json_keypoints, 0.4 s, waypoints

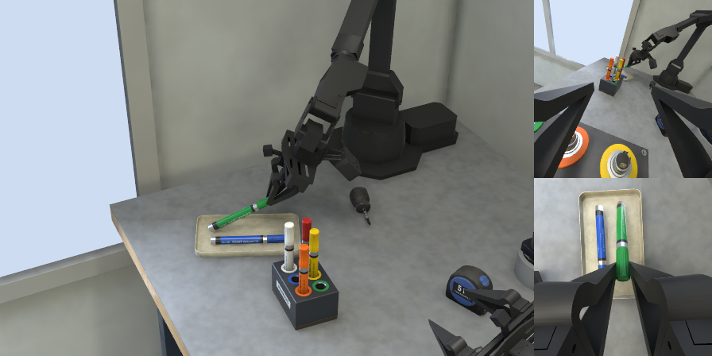R 369 -314 76, 40 -17 -90, -40 -92 0, 14. L 337 169 195, 19 -97 -14, -95 -21 23, 66. Camera 897 795 966, -35 -75 -57, -90 43 -1
{"right": {"points": [321.4, -293.3, 184.4, 375.9, -298.7, 76.2, 362.4, -329.9, 76.4]}, "left": {"points": [314.8, 286.1, 212.1, 296.2, 160.2, 205.5, 377.8, 178.5, 185.5]}}

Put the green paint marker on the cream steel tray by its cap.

{"right": {"points": [305.6, -286.6, 140.4, 358.5, -297.0, 32.5, 349.2, -318.8, 32.7]}, "left": {"points": [314.6, 286.0, 211.9, 296.1, 160.0, 205.4, 377.7, 178.4, 185.3]}}
